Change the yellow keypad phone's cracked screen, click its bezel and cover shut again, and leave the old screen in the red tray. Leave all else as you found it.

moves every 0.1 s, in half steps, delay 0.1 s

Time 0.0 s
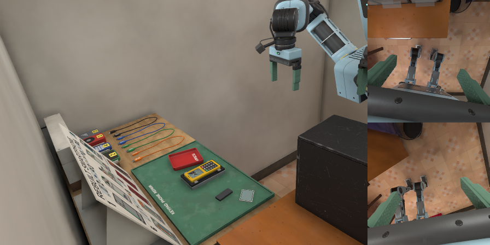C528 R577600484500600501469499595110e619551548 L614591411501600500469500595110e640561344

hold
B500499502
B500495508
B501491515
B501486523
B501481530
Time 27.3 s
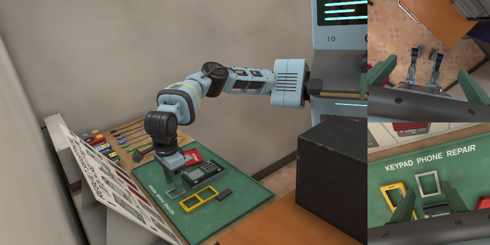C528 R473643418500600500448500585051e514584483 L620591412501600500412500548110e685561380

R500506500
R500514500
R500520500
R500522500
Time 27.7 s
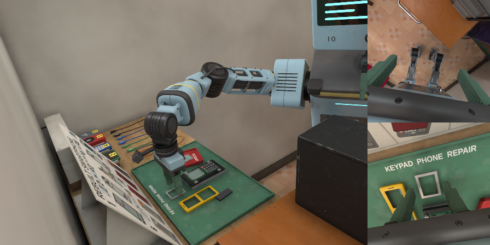C528 R473644418500600500448500585051e514585483 L620591412501600500412500548110e685561380

R498518500
R498514500
R500508500
hold
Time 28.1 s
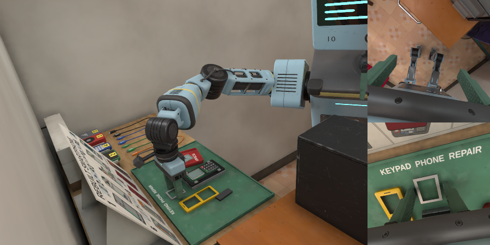C528 R473648418500600500448500585051e513586483 L620591412501600500412500548110e685561380

hold
R500500500500500500495
hold
R500500500500500500495
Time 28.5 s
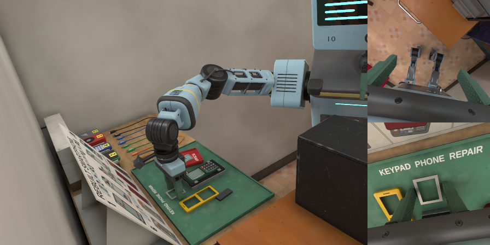C528 R473649418500600500448500585045e513586483 L620591412501600500412500548110e685561380

hold
R500500500500500500495
hold
R500498500
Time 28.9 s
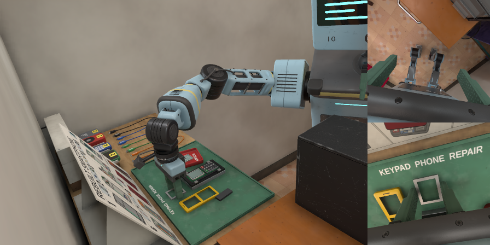C528 R473649418500600500448500585041e513586483 L620591412501600500412500548110e685561380

R500492500
R500482500
R505466503
R512456508
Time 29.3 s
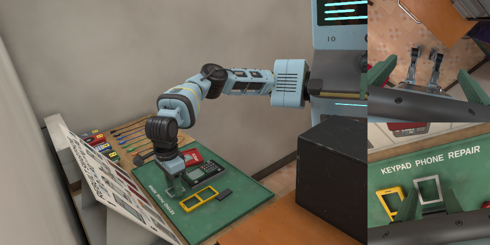C528 R473646418500600500448500585041e514586483 L620591412501600500412500548110e685561380

R533462525
R554474544
R561488551
R559500547
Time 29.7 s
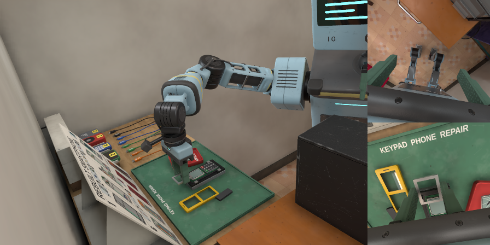C528 R481639424499600499448500585041e513580492 L620591412501600500412500548110e685561380

R544510535
R530514521
R514510510
hold
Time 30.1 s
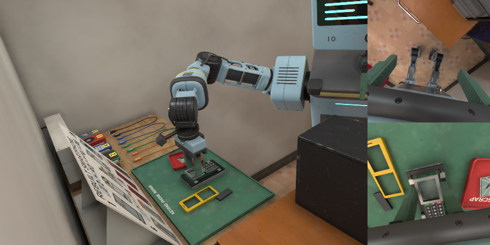C528 R490641431500600500448500585041e512579504 L620591412501600500412500548110e685561380

hold
hold
R500504500
R498510500500498500500
R498510500
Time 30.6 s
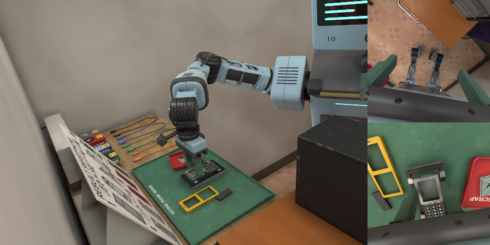C528 R490641431500600500448500585041e512580504 L620591412501600500412500548110e685561380

R500508500
R500508500
R500508500
hold
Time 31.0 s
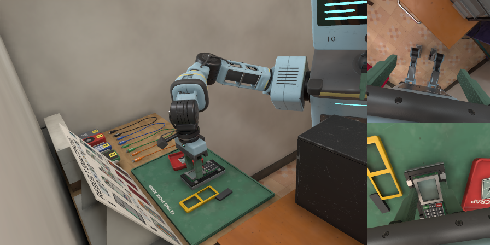C528 R489643431500600500447500585041e511580504 L620591412501600500412500548110e685561380

hold
R500504500500500500510
R500504500500500500508
hold
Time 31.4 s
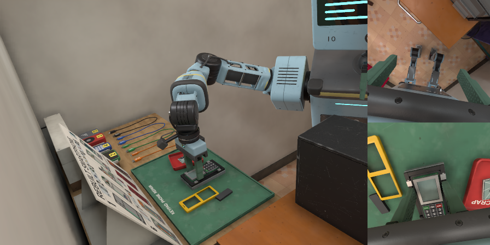C528 R489644431500600500447501585050e511580504 L620591412501600500412500548110e685561380

hold
R500494500
R500484500
R500482500
R500490500
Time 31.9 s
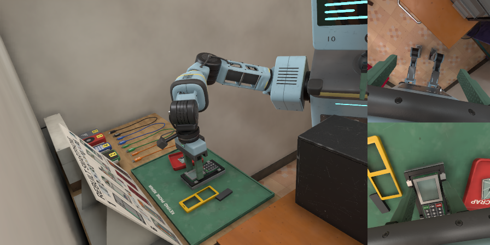C528 R489642431500600499447501585049e511580504 L620591412501600500412500548110e685561380

hold
hold
R500498500500500500495
hold
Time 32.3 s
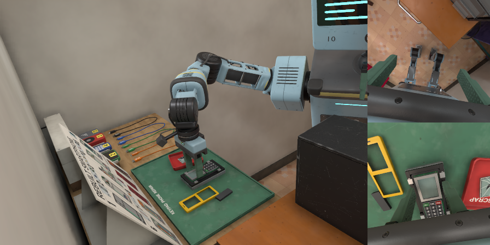C528 R489641431500600500447501585049e512580504 L620591412501600500412500548110e685561380

R500500500500500500495
hold
R500500500500500500495
R500500500
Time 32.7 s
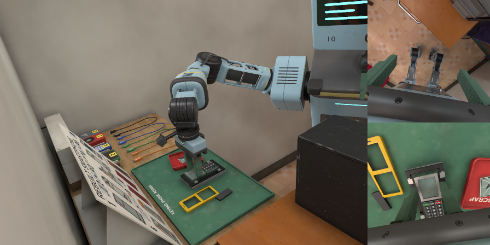C528 R489641431500600500447501585039e512580504 L620591412501600500412500548110e685561380

hold
hold
R500504500
R500510500
R500512502
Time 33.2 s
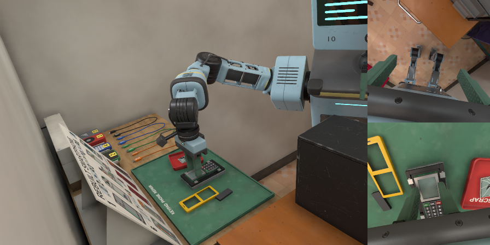C528 R489641431500600500447501585034e512580504 L620591412501600500412500548110e685561380

hold
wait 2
R500514500
R500524500
R500532500502500500500
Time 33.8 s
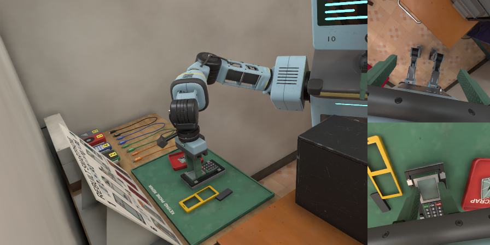C528 R489642431500600499447501585034e511580505 L620591412500600500412500548110e685561380

R500540502
R500540502
hold
R500530502
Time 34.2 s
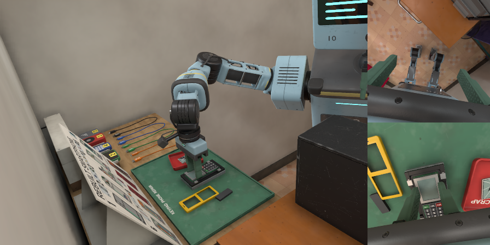C528 R489643431499600499447500585034e511580504 L620591412500600500412500548110e685561380

R500520502
R500512502
R500506502
R500504502
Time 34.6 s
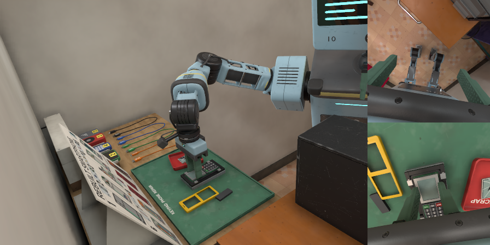C528 R489643431500600500447500585034e512580504 L620591412501600500412500548110e685561380

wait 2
R500498502
R500490502
R500480500
R501476496500500500525
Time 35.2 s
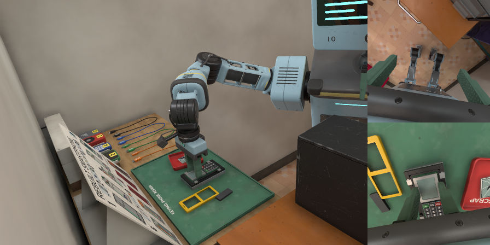C528 R489642431500600500447500585034e512580504 L620591412501600500412500548110e685561380

R502482477
R501490455
R501496435
R503500422
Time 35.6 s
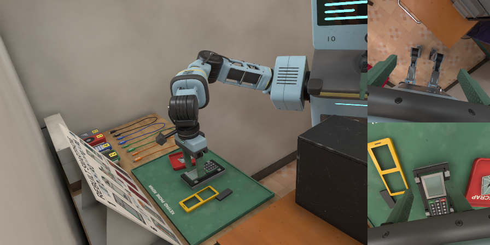C528 R490638426500600500447500585059e513577499 L620591412501600500412500548110e685561380

R505508420
R505516430
R503524455
R500528478
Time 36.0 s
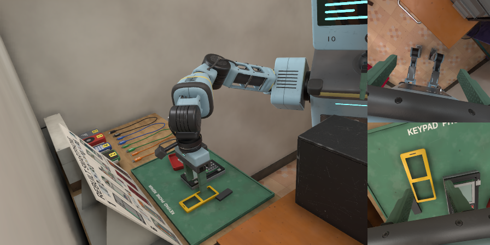C528 R490639410500600501447500585059e517578482 L620591412501600500412500548110e685561380

R499518492
R500506498
hold
hold
R500510500
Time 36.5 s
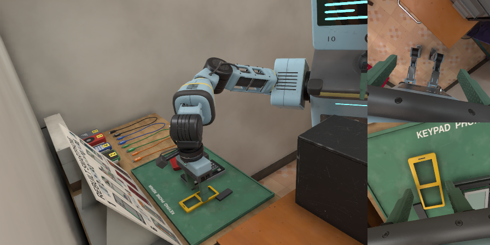C528 R490643407500600500447500585059e517580479 L620591412501600500412500548110e685561380

R500520500
R500524502
R500520502
R498514500
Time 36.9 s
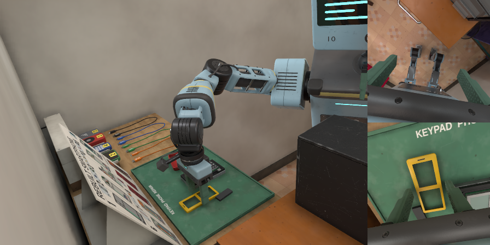C528 R490646407500600500447500585059e516581479 L620591412501600500412500548110e685561380

R498510500
R500506500
hold
hold
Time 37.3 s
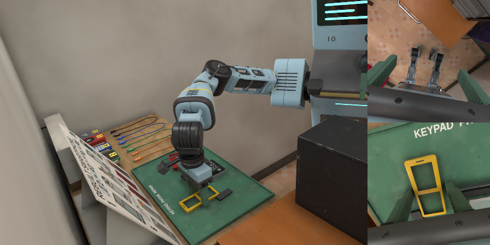C528 R490648408500600500447500585059e516582479 L620591412501600500412500548110e685561380

R500500500500500500495
hold
R500500500500500500495
R500500500500500500495
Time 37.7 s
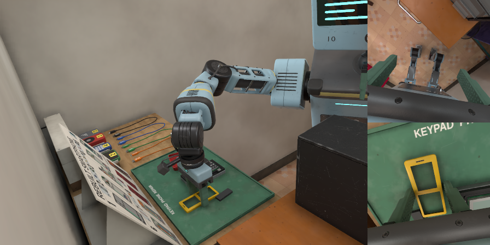C528 R490649408500600500447500585053e516582479 L620591412501600500412500548110e685561380

hold
R500500500500500500495
hold
hold
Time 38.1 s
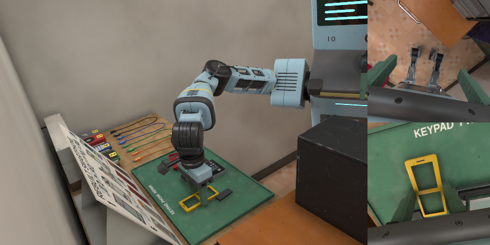C528 R490649408500600500447500585047e516582479 L620591412501600500412500548110e685561380

hold
R500492500500500500495
R500480502
R501462508
R503452520
R509460553
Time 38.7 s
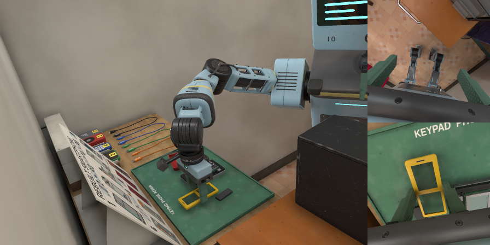C528 R490644408500600500447500585047e516580480 L620591412501600500412500548110e685561380

R514478585500502500500e480488597
R516492597e477502607
R515500591
R514508569
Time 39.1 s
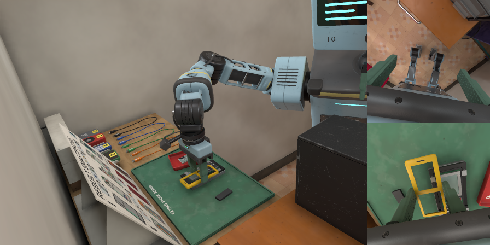C528 R493639423500600499448500585047e513577498 L620591412501600500412500548110e685561380

R510514545
R504510522
hold
hold
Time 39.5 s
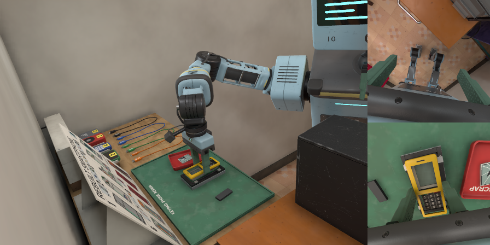C528 R495641434500600500448500585047e512580509 L620591412501600500412500548110e685561380

hold
R500502500
R502506500
R502512500
R500514500
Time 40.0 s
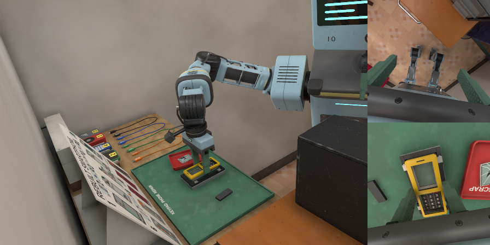C528 R495641434500600500448500585047e511580509 L620591412501600500412500548110e685561380

R500512500
R500508500
R500504500
hold
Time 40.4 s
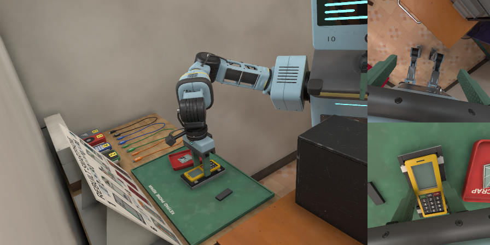C528 R495644434500600500448500585047e511581509 L620591412501600500412500548110e685561380

hold
R500502500500500500510
R500502500500500500509
hold
hold
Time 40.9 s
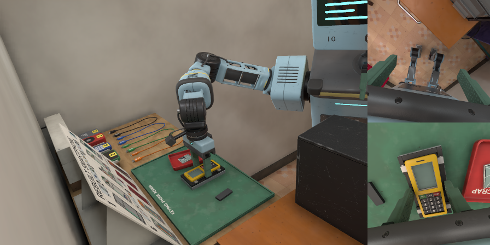C528 R495644434500600500448500585056e511581509 L620591412501600500412500548110e685561380

R500494500
R500482500
R500478500
hold
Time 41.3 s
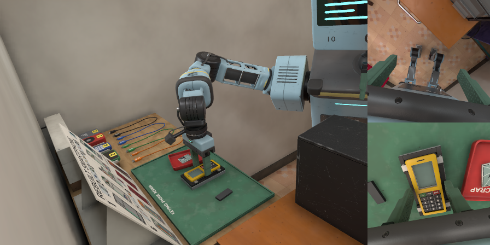C528 R495642434500600500448500585056e511580509 L620591412501600500412500548110e685561380

hold
R500500500500500500495
hold
hold
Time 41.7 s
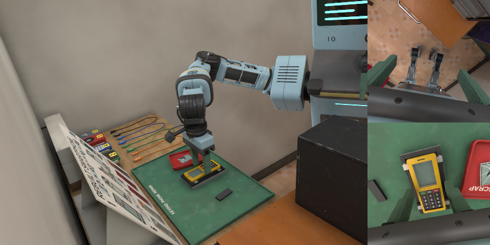C528 R495641434500600500448500585051e512580509 L620591412501600500412500548110e685561380

R500500500500500500495
hold
R500500500500500500495
hold
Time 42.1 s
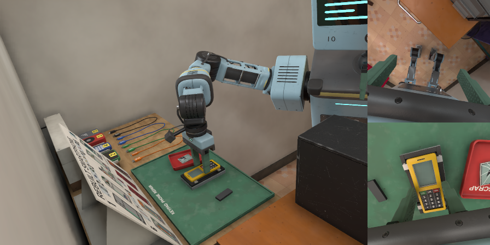C528 R495641434500600500448500585041e512580509 L620591412501600500412500548110e685561380

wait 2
R498506500
R498512500
R500512500500500500497
hold
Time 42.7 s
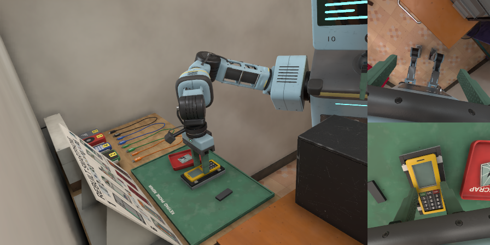C528 R495642434500600500448500585041e511580509 L620591412501600500412500548110e685561380

hold
hold
hold
R500514500
R500524500
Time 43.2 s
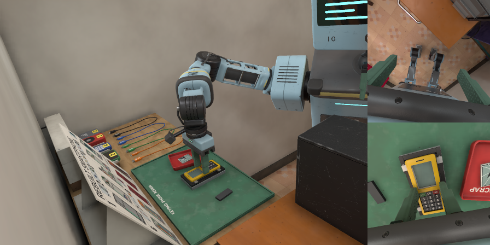C528 R495642434500600500448500585039e511580509 L620591412501600500412500548110e685561380

R500534500
R500540500
R500540500
hold
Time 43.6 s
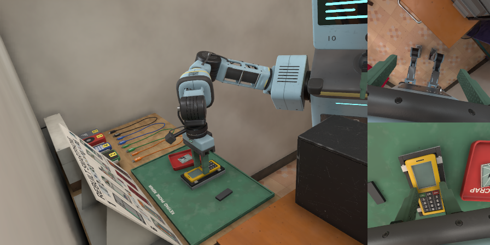C528 R495642434499600499448500585039e511580509 L620591413500600500412500548110e685561380

R500530500
R500520500
R502512500
R502506500
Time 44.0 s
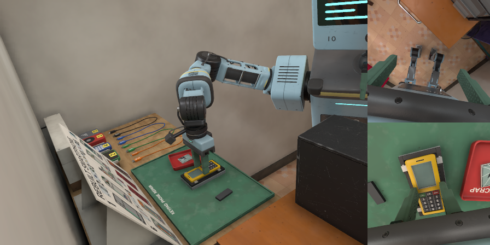C528 R495642434499600500448499585039e511580509 L620591412500600500412500548110e685561380

R502504500
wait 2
R502498498
R502486500
R507464503
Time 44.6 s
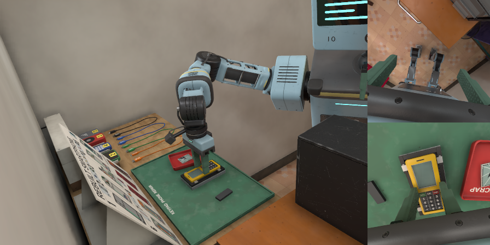C528 R495642434500600500448500585038e512580509 L620591412501600500412500548110e685561380

R513442508500500500540
R518422513500500500540
R520414513500500500540
R518426511500500500540
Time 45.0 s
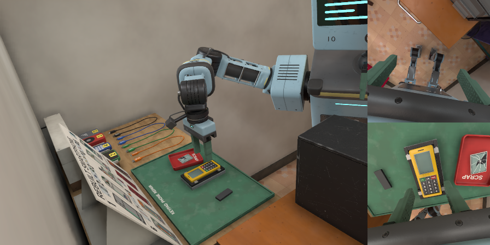C528 R498628436500600500448500585061e513576511 L620591412501600500412500548110e685561380

R513446508500500500540
R507472505500500500528
hold
hold
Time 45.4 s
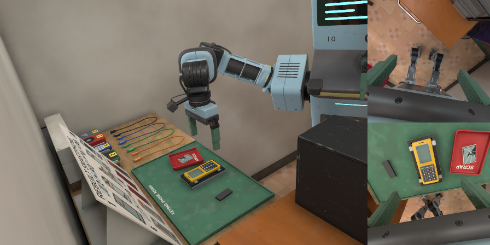C528 R501618437499600499448500585110e515572513 L620591412501600500412500548110e685561380

hold
hold
hold
hold
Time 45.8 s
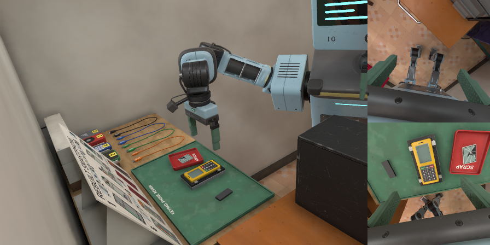C528 R501619437500600500448500585110e515572513 L620591412501600500412500548110e685561380

hold
hold
hold
hold
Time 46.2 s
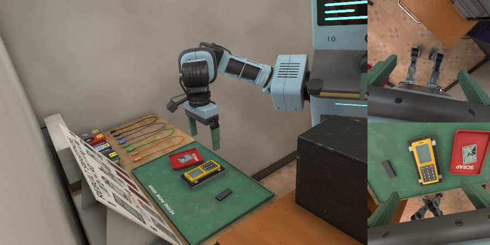C528 R501619437500600500448500585110e515572513 L620591412501600500412500548110e685561380

done
